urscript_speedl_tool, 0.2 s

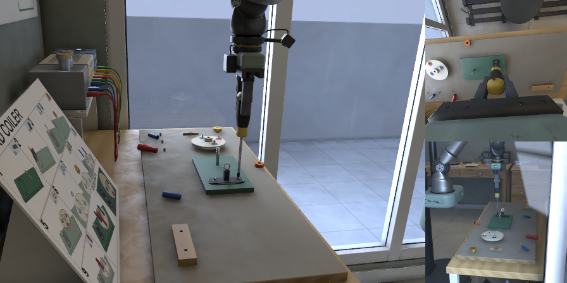R 74 221 881, 0 100 0, 20 0 -98, 31. Base. Camera 429, 1 32 95, 100 -3 0

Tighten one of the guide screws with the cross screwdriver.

speedl(in_tool([0.000, 0.000, 0.000, -0.01, 0.00, 2.09]), a=5)
rq_move(204)
set_base([0.000, 0.000, 0.00])
